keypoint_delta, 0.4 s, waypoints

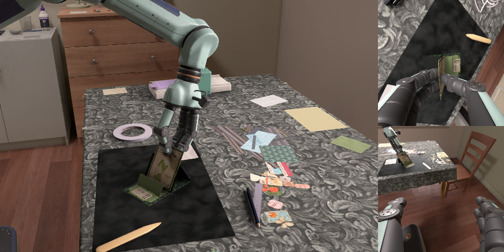R -669 312 541, 76 65 -9, -12 1 -99, 152, tips 0 -92 177, 15 90 178, -15 90 178. L -52 455 867, -26 93 -25, -64 -36 -68, 0, tips 0 10 176, 15 -11 178, -15 -10 178. Camera 549, 0 41 91, 100 1 0

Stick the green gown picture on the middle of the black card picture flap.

R500500500 L477494474532519536543511548t500506500i500494500m500494500
